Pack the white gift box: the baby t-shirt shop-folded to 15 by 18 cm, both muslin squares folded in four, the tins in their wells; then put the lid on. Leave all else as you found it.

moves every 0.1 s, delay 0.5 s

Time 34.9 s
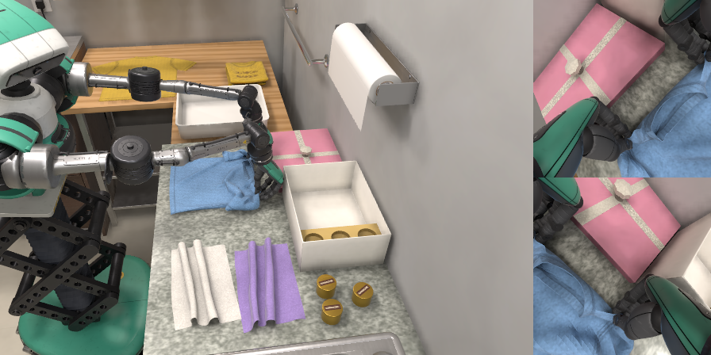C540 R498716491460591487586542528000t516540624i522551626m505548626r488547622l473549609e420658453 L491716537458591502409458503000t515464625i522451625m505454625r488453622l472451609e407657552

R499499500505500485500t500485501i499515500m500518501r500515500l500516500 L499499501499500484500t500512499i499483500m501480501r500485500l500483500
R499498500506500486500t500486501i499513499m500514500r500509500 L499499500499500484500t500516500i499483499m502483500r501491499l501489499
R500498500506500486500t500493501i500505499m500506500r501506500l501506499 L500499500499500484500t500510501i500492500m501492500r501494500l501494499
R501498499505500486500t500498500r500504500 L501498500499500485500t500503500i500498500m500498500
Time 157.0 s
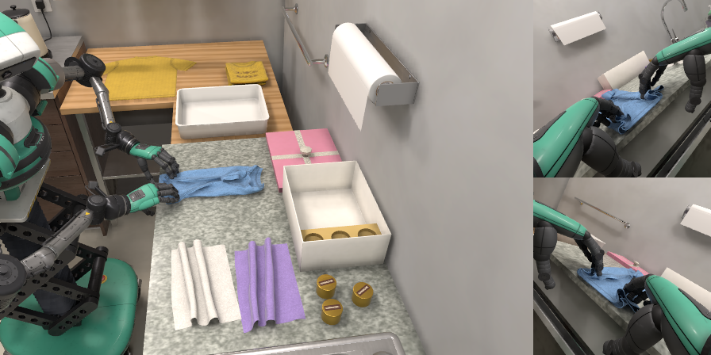C540 R421725486535583542572447545077t515501624i521592625m504593625r487593622l473591609e367676375 L417724516545583469419553524076t515498625i521408625m504407626r487407621l473406607e339674610

R490500499 L490500498m500501501
R490500499m500498500 L491500499
R492500499 L492500499
R495500499 L494500499
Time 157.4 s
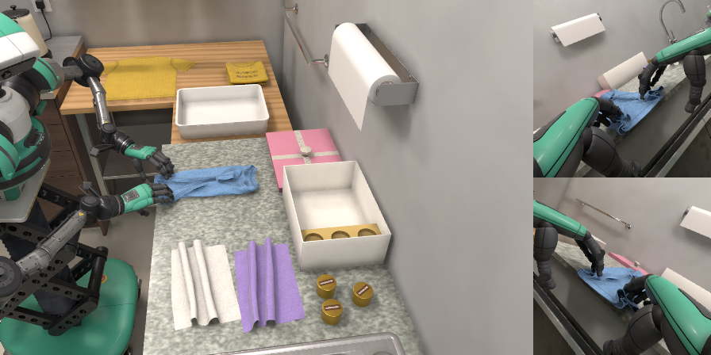C540 R417725486535583542572447545077t515501624i521592625m504593625r487593622l473591609e365676374 L413724515545584469419553524076t515498625i521408625m504407625r487408621l473406607e337674611

hold
hold
R500501500m499498500
L500500500
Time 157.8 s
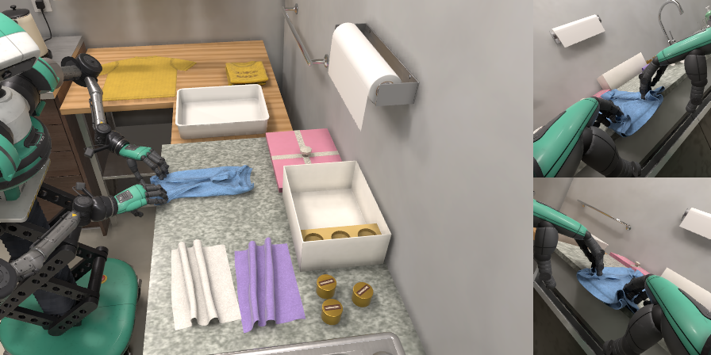C540 R413725485535583542572447545077t515501624i521592625m505593625r487593622l473591609e363675373 L409724515545584469419553524076t515498625i521408625m504407625r487408621l473406607e335674611

hold
R500500500 Lm500500499
Rt500501500i500499500l499500500 Lt500501500i500501500r500501500
R501499500t500506500i500494500m500494500r500495500l500495501 Lt500496500i500505500m500505500r500505500l500504501
R501498501m500495500l500496500 L501498499500499500500
R501498502500501500500t500505500i500494500m500495500r500495500 L502497499i500505500m500505501r500505500l500504501
R501498502t500505500i500494500m500495500r500495500l499502499 L502497499500499500500t500496500i500506500m500505500r500505500l500507501e505498499
R502497502500501500500t500505500i500495500m500495500r500495500l499503498 L502497498m500505500r500505500l500507501
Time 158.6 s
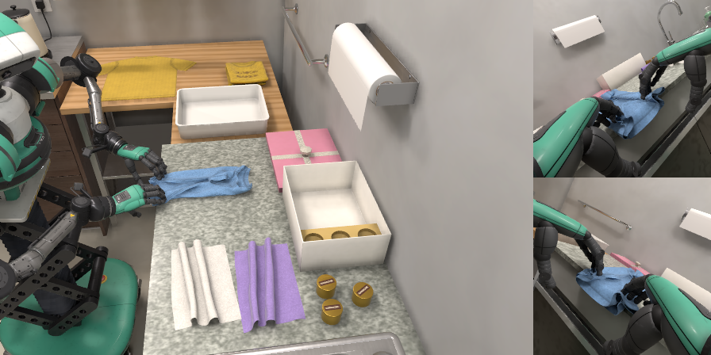C540 R412725485535583542572447545077t515501624i521592625m504593625r487593622l473591609e363675372 L408724515545584469419553524076t515498625i521408625m504407625r487408621l473406607e334674612

R502497502500501500500t500505500i500495500m500495500r500495500l499505498 L502497498500499500500t500496500i500505500m500505500r500505500l500506500
R501497502500501500500t500505500i500495500m500495500r500495500l499508498 L502497499t500496500i500505500m500505500r500505500l500504500
R501496502500501500500t500504500i500495500m500495500r500495500e505498502 L502497499500499500500i500505500m500505500r500505500l500504500
R501497502500501500500t500504500i500495500m500495500r500495500 L502497499t500496500i500505500m500505500r500505500l500505500
